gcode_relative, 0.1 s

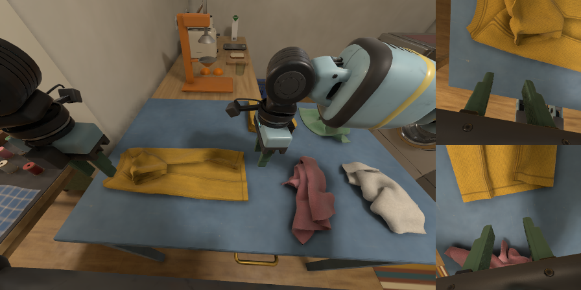R 470 -96 911, 0 0 -100, 100 6 0, 40. L 382 273 944, 3 0 -100, 0 -100 0, 40. Base. Head 3 48. Camera 218 4 1224, 67 3 -74, 5 -100 0

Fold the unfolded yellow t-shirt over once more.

T1 G91 G1 X3.4 Y2.4 Z-1.3 A0.0 B-0.2 C3.7 S40.1
T2 G91 G1 X1.2 Y-10.8 Z-2.2 A0.3 B-1.1 C0.0 S39.9
